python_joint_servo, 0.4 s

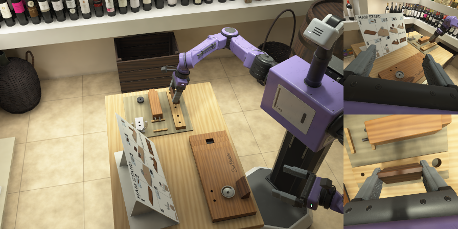R joints 108 106 80 124 -70 -102 -107, 406 -482 108, 28 -12 -95, -39 -92 -1, 75. L joints 150 90 47 112 -6 -59 137, 488 250 342, 39 -90 -19, -92 -40 1, 94. Torso joints 724. Camera 1109 550 1311, -38 -56 -73, -82 57 -1
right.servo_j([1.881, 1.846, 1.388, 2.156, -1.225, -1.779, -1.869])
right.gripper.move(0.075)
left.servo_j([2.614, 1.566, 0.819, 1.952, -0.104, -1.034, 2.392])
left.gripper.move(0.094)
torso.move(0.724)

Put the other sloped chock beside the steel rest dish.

right.servo_j([1.863, 1.601, 1.370, 2.229, -1.228, -1.792, -1.545])
right.gripper.move(0.065)
